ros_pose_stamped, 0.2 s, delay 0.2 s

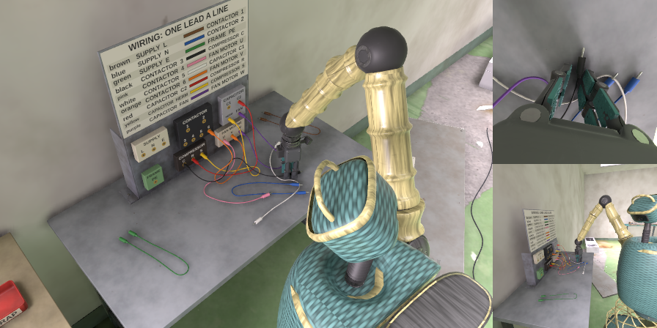R 589 -313 20, -2 -2 -100, -89 46 0, 24. Base. Camera -189 483 1193, 55 -42 -72, -61 -79 0
pose: {position: {x: 0.5887, y: -0.3132, z: 0.0199}, orientation: {x: 0.522, y: -0.853, z: 0.005, w: 0.013}}
gripper: {position: 0.0237}
base: {forward: 0.0000, left: 0.0000, turn_left: 0.000}

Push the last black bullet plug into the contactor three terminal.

pose: {position: {x: 0.5880, y: -0.3129, z: 0.0186}, orientation: {x: 0.522, y: -0.853, z: 0.006, w: 0.013}}
gripper: {position: 0.0000}
